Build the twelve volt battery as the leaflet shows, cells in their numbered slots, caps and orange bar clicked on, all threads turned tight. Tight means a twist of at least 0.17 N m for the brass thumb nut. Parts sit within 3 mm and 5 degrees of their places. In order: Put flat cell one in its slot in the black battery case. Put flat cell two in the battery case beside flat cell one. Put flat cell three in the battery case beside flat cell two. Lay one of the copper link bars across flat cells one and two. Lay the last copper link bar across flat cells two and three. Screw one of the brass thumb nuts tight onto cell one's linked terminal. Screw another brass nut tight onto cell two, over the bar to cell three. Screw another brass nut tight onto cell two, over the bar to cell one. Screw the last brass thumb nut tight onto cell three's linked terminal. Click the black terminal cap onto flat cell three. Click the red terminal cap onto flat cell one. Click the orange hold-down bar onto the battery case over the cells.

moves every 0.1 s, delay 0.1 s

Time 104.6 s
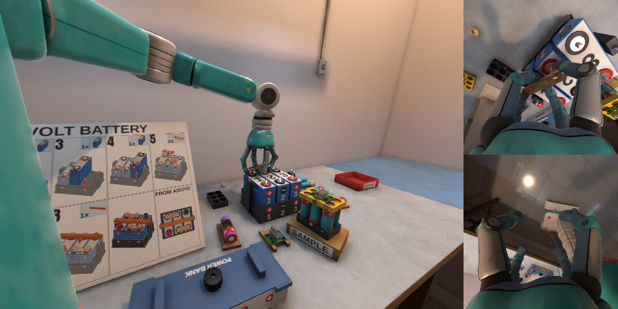C514 R615497202500600500401500485077t500455623i545500623m500545623r455500623e608448130 L522540358496600500594503534062t500539623i508500621m500464623r491500621e455467343 E546514

Lt500507500i502500500m500497500r498500500
Lt500507500i502500500m500497500r498500500
L499499500t500507500i502500500m500497500r498500500
Li502500500m500497500r498500500
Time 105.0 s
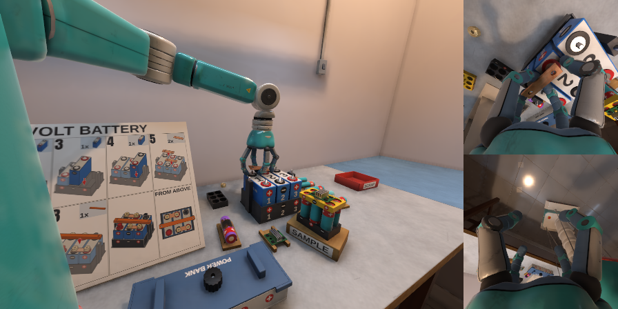C514 R615497202500600500401500485077t500455623i545500623m500545623r455500623e608448130 L522540358496600500594504534072t500546623i510500621m500461623r489500621e455467343 E546514

Lt500502500i502500500r498500500
Lt500501500i502500501m500497500r498500500
Li503500501r498500500
Lm500497499r498500500
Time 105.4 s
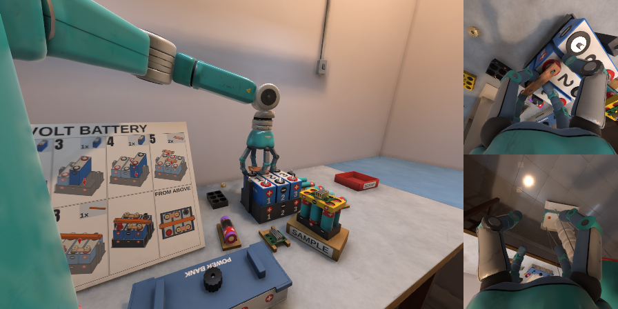C514 R615497202500600500401500485077t500455623i545500623m500545623r455500623e608448130 L522540358496600500594504534080t500550623i513500621m500458623r487500621e455467343 E546514

L500498499i502500500r498500500
Li502500500m500497499r497500500
Li502500500m500497500
Li503500501m500496500r497500501
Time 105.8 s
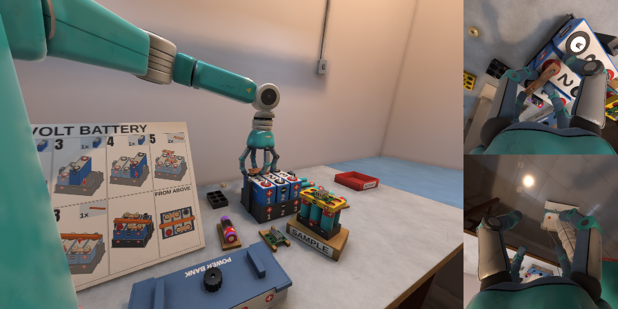C514 R615497202500600500401500485077t500455623i545500623m500545623r455500623e608448130 L522540358496600500594504534083t500550623i515500622m500455623r484500621e455467343 E546514

Li503500501r496500501
Li503500500m500497499
Lm500497499r497500501
Lt500498500i506500500m500500501r494500501
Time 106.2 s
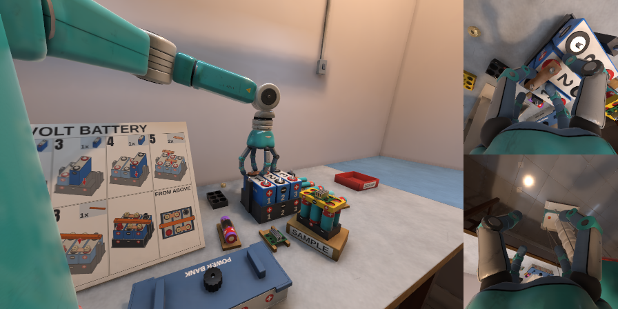C514 R615497202500600500401500485077t500455623i545500623m500545623r455500623e608448130 L522540358496600500594504534086t500550623i519500622m500451622r481500622e455467343 E546514

L500494500t500489500i518500501m500511501r483500501
L500488500t500495500i512500500m500507501r489500500
L500475500500500499500t500486498i492500495m500521497r509500494
L499461499t500495500i506500500m500505500r494500500
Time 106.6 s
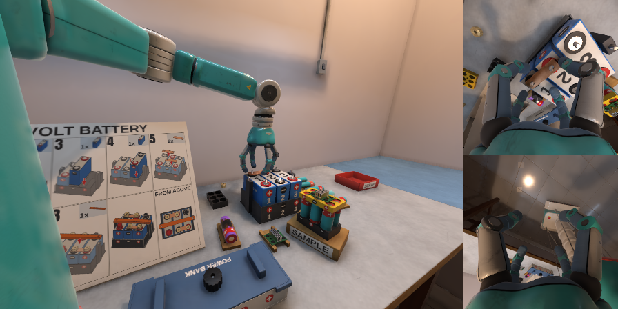C514 R615497202500600500401500485077t500455623i545500623m500545623r455500623e608448130 L522537358496600500594504534072t500543623i531500622m500458623r469500623e455466343 E546514

L498449498500500499500t500495500m500503500
L497441496t500499501
L494439493500499499500
L491439488500499498500
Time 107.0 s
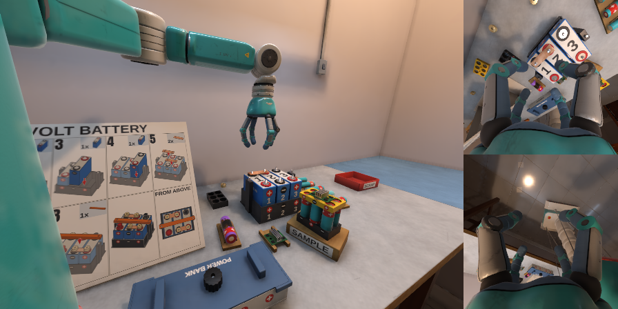C514 R615497202500600500401500485077t500455623i545500623m500545623r455500623e608448130 L522518358498600500594502534060t500537623i534500623m500464623r465500623e452458342 E546514

L487445484
L485452482499500499500
L487464484e487483494
L491477489
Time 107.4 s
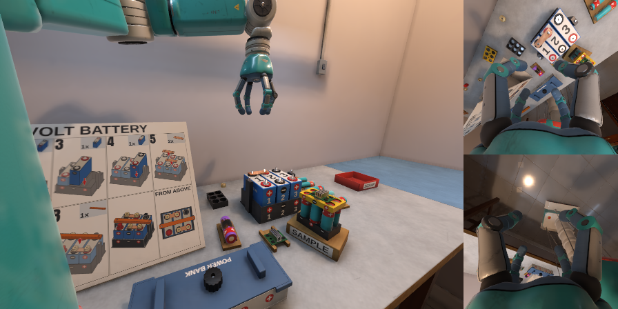C514 R615497202500600500401500485077t500455623i545500623m500545623r455500623e608448130 L516493351500600500594500534059t500536623i536500623m500464623r464500623e445449339 E546514

L495487494500500500500
hold
hold
hold
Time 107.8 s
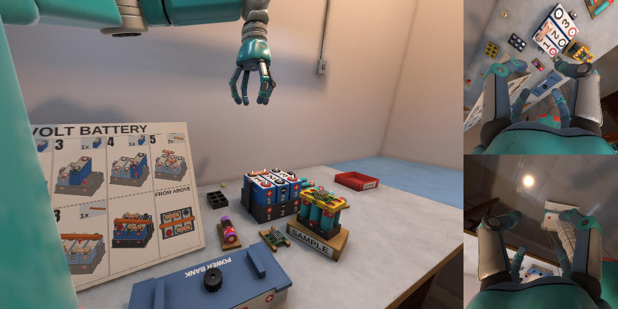C514 R615498202500600500401500485077t500455623i545500623m500545623r455500623e608448130 L514489349500600500594500534059t500536623i536500623m500464623r464500623e443445338 E546514

L499499499
B500500501
B500500508
B500500521
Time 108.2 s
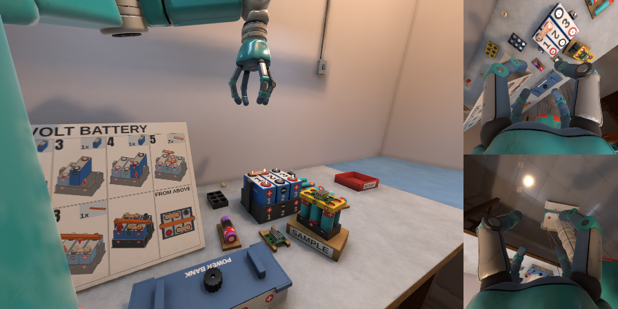C514 R615498202500600500401500485077t500455623i545500623m500545623r455500623e607448129 L514489349500600500594500534059t500536623i536500623m500464623r464500623e443445338 E546514

R499499500 B499500535
L498499500 B499501547
L498499500 B499503557
R501499501 B499504566
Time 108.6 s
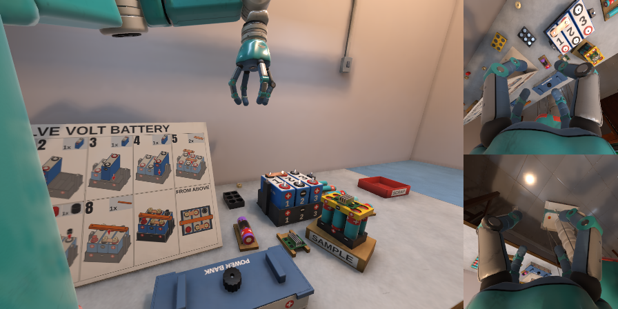C514 R615498202500600500401500485077t500455623i545500623m500545623r455500623e608449130 L514489349500600500594500534059t500536623i536500623m500464623r464500623e443445338 E546514

R500499502 B499505574
L499499500 B499507575
B499510574
B499512572
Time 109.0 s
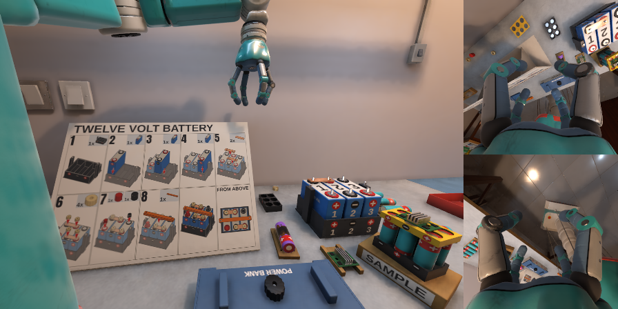C514 R615498202500600500401500485077t500455623i545500623m500545623r455500623e608449130 L514489349500600500594500534059t500536623i536500623m500464623r464500623e443445338 E546514

B499514566
B500516558
B500518547
R500499500 B500520532
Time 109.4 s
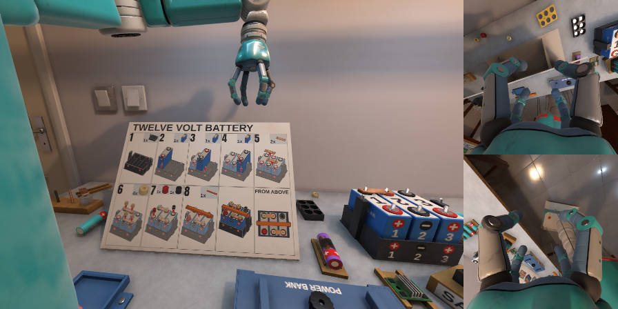C514 R615498202500600500401500485077t500455623i545500623m500545623r455500623e606449128 L514489349500600500594500534059t500536623i536500623m500464623r464500623e445445339 E546514

R500499498 L501498499 B500521517
hold
R499498498 L500498499
hold
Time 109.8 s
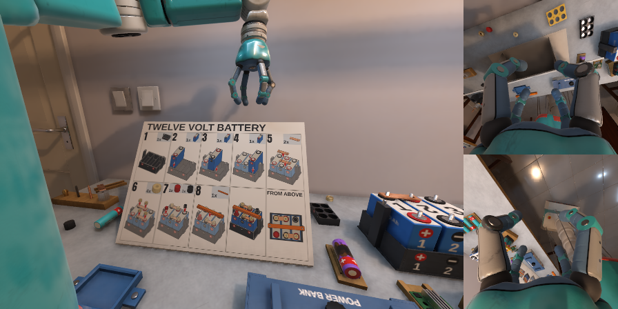C514 R615498202500600500401500485077t500455623i545500623m500545623r455500623e608448130 L514489349500600500594500534059t500536623i536500623m500464623r464500623e442445338 E546514

hold
hold
Rt500507500i493500500m500493500r507500500 L492499501500498500500 B500500500
Rt500512500i488500500m500488500r512500500 L481498503500496500500
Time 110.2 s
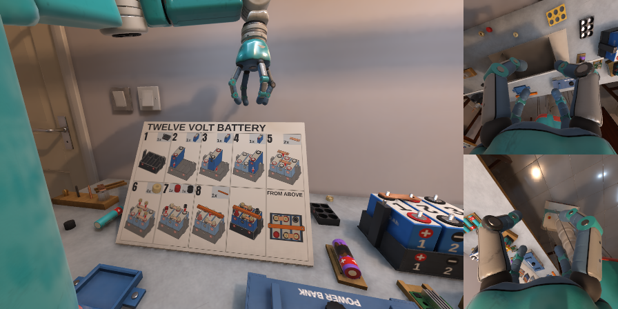C514 R615498202500600500401500485077t500455623i545500623m500545623r455500623e608448130 L514489349500600500594500534059t500536623i536500623m500464623r464500623e443445338 E546514

Rt500512500i488500500m500488500r512500500 L464498508500492500500
Rt500513500i488500500m500488500r512500500 L450497510500489500500
Rt500513500i487500500m500488500r512500500 L439496513500488500500
Rt500505499i494500499m500494499r506500499 L436495514500489500500
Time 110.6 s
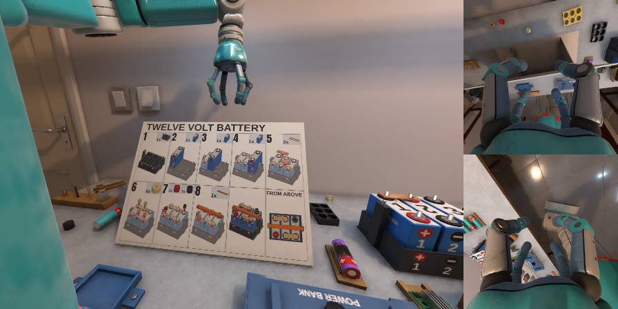C514 R615498202500600500401500485047t500471624i531500624m500531623r469500623e608449130 L497488353500600500589500546059t500536623i536500623m500464623r464500623e430446337 E546514

R500499500t500517492i475500489m500475489r525500489 L434494515500491500500
Rt500502499i496500499m500496499r504500499 L433494515500492500500
Rt500513495i482500492m500483492r518500492 L434496514500492500500
Rt500495504i507500505m500507505r493500505 L434500512500492501500
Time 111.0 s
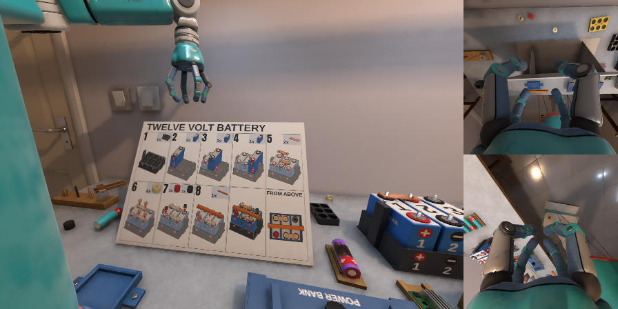C514 R615498202500600500401500485021t500482620i516500619m500516619r484500619e608448130 L469486360501600500581499558059t500536623i536500623m500464623r464500623e408448328 E546514

Rt500505498i491500497m500492497r509500497 L434506511500493501500
Rt500492504i510500505m500509505r490500505 L435512509500494501500
Ri508500503 L436519506500495500500e470508470
L438524505500496500500e473509470
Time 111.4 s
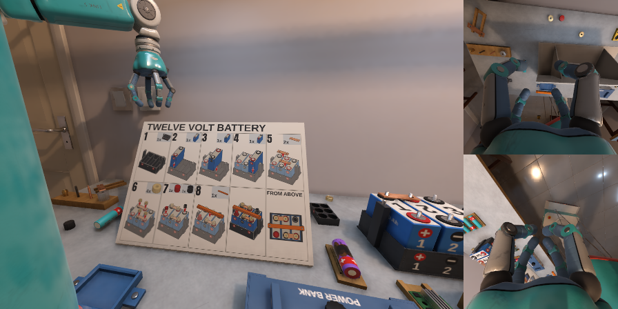C514 R615498202500600500401500485021t500482622i515500621m500516621r484500621e608449130 L441491364500600500575500566059t500536623i536500623m500464623r464500623e392451316 E546514

L440529504500497500500e477507471
L442532504500497501500e482506475
R500499500 L444536506500496501500e487504480
L447538508501497500500
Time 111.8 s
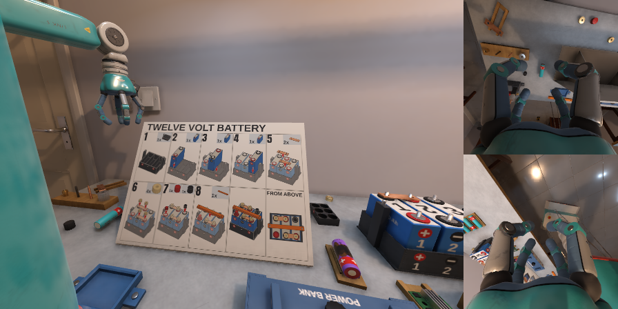C514 R615498202500600500401500485031t500478624i522500623m500522623r478500623e608449130 L418502366500600499572500569059t500536623i536500623m500464623r464500623e382454303 E546514

L449541510501498500500
L452543512
L455546515500499501500
L457548516500499500500
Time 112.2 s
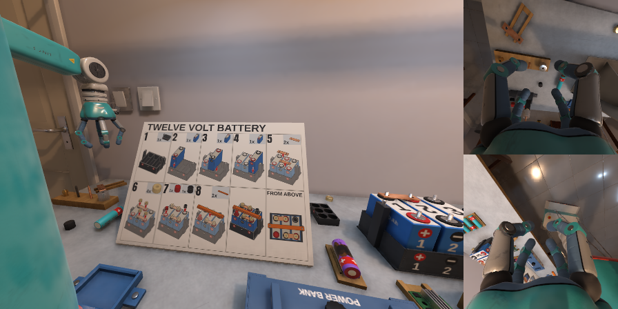C514 R615498202500600500401500485031t500477624i522500623m500522623r478500623e608449130 L394523371501600500570500572059t500536623i536500623m500464623r464500623e380455301 E546514

L461545515500499500500
L465539513
R499499499 L474528511501499501500
L483517507
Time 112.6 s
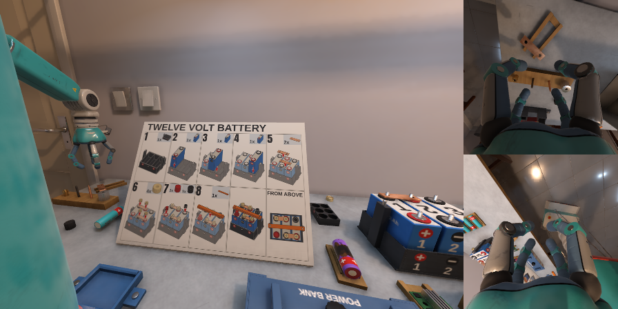C514 R615498202500600500401500485031t500477624i522500623m500522623r478500623e608449130 L380540377501600499569500573059t500536623i536500623m500464623r464500623e386456311 E546514

R500499499 L492507503
hold
hold
hold
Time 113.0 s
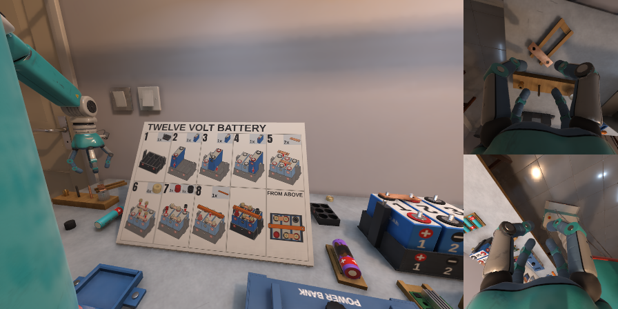C514 R615498202500600500401500485031t500477624i522500623m500522623r478500623e608449130 L375545379500600500568500573059t500536623i536500623m500464623r464500623e391457317 E546514

L500499499
hold
L500499499
L501500499
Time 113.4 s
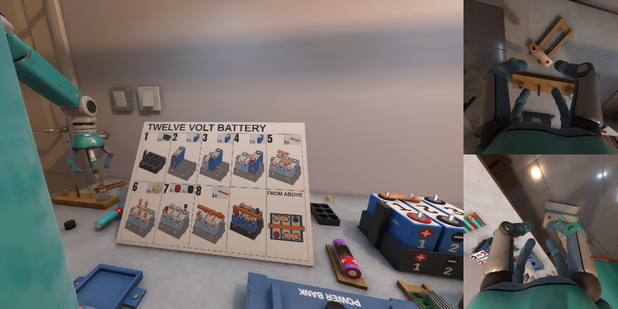C514 R615498202500600500401500485031t500477624i522500623m500522623r478500623e608449130 L375545379500600500568500573059t500536623i536500623m500464623r464500623e390457316 E546514

hold
hold
hold
Lt500485500i510500501m500513501r490500500
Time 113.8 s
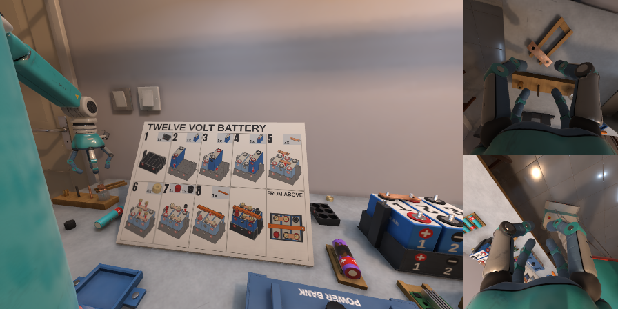C514 R615498202500600500401500485031t500477624i522500623m500522623r478500623e608449130 L376545379500600500568500573059t500536623i536500623m500464623r464500623e390457316 E546514

hold
Li508500500m500513500
hold
hold
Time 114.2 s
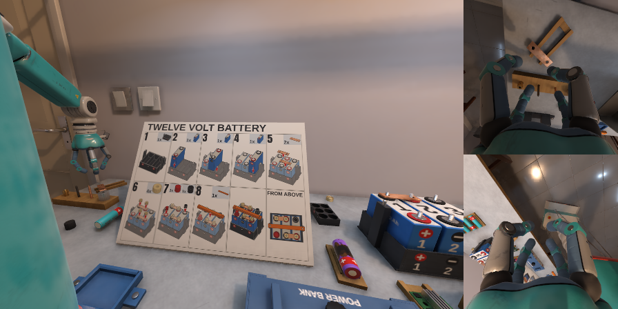C514 R615498202500600500401500485031t500477624i522500623m500522623r478500623e608449130 L376545379500600500568500573033t500522623i545500623m500476624r455500623e390457316 E546514

Lm500501500
hold
hold
hold
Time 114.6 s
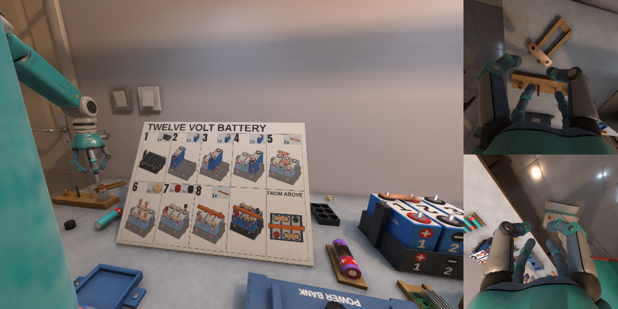C514 R615498202500600500401500485031t500477624i522500623m500522623r478500623e608449130 L376545379500600500568500573030t500521623i546500623m500478623r454500623e390457316 E546514

hold
hold
L499498500
hold
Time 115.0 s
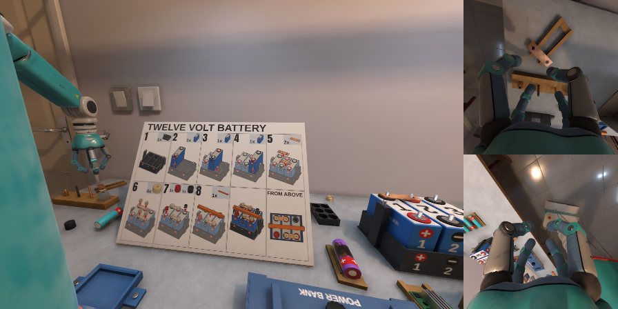C514 R615498202500600500401500485031t500477624i522500623m500522623r478500623e608449130 L376545379500600500568500573030t500521623i546500623m500478623r454500623e390457316 E546514

hold
hold
L500504501
L499511503
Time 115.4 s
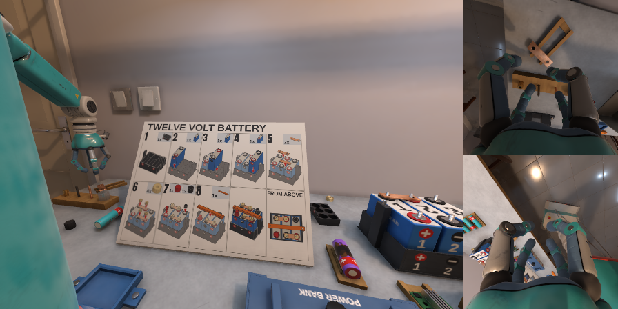C514 R615498202500600500401500485031t500477624i522500623m500522623r478500623e608449130 L376545379500600500568500573030t500521623i546500623m500478623r454500623e390457316 E546514

L499521506
L499529508e523515526
L499532507e517523521
L498532503
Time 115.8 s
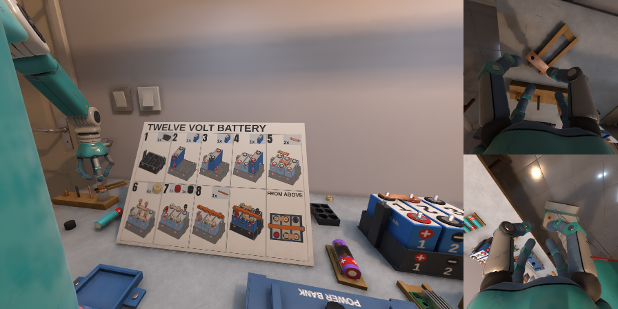C514 R615498202500600500401500485031t500477624i522500623m500522623r478500623e608449130 L375555382500600500568500573030t500521623i546500623m500478623r454500623e397460324 E546514

L498523501
L499513500
L500506500
hold
